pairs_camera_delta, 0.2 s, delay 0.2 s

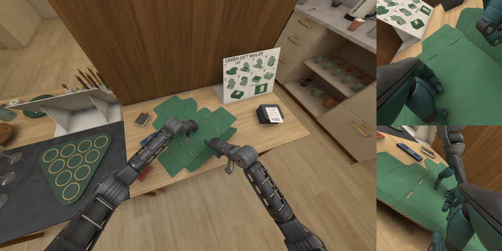R 128 137 698, -10 41 91, -66 -71 25, 28, tips 16 17 106, 16 77 108, 6 44 74, -10 40 66. L 21 49 789, -1 50 87, -72 60 -35, 32, tips 12 -21 124, 20 -67 124, 4 -69 125, -12 -72 122. Base. Head 0 60. Camera 1504, 0 -50 -87

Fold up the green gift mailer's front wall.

R: position x=-11 y=-9 z=-1 rotation rx=+0.3 ry=-0.5 rz=+0.2 grip=-4 thumb thumb_x=-2 thumb_y=+1 thumb_z=-3 index index_x=+0 index_y=+0 index_z=+0 middle middle_x=+0 middle_y=+0 middle_z=+0 ring ring_x=+0 ring_y=+0 ring_z=+0 | L: position x=-4 y=+17 z=+17 rotation rx=-0.1 ry=+0.3 rz=-0.2 grip=+1 thumb thumb_x=+4 thumb_y=-1 thumb_z=+1 index index_x=+0 index_y=-4 index_z=+1 middle middle_x=+0 middle_y=-2 middle_z=+1 | base forward=+0 left=+0 turn_left=+0.0 | head pan=-0.1 tilt=+0.0
